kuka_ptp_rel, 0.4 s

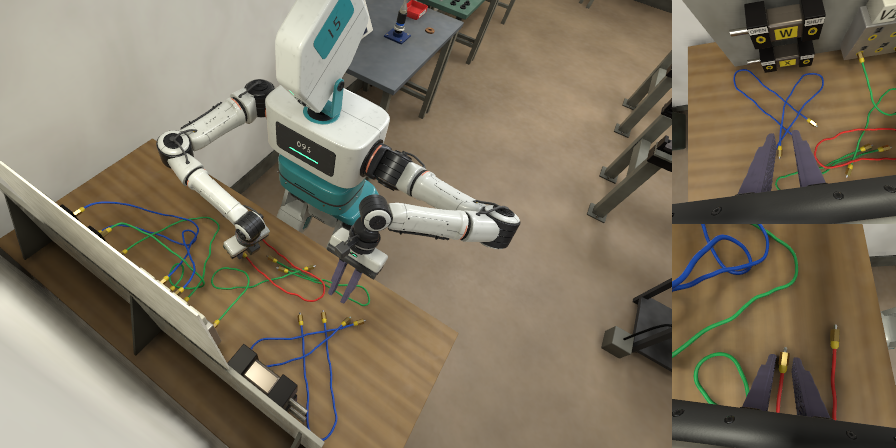R joints 88 11 -102 97 -90 96 -170, 374 -67 27, -8 -30 -95, -97 24 1, 26. L joints 139 74 -114 130 -82 87 54, 400 301 239, 36 0 -93, 0 -100 0, 26. Torso joints 326. Base. Camera 767 444 1095, -51 -26 -82, -56 83 9

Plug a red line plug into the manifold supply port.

R: PTP_REL {A1 -0.95, A2 -0.05, A3 -0.81, A4 -0.40, A5 -0.97, A6 -0.87, A7 -0.14}
R: GRIP(0.0)
L: PTP_REL {A1 0.00, A2 -0.09, A3 0.01, A4 -0.02, A5 0.02, A6 -0.01, A7 0.05}
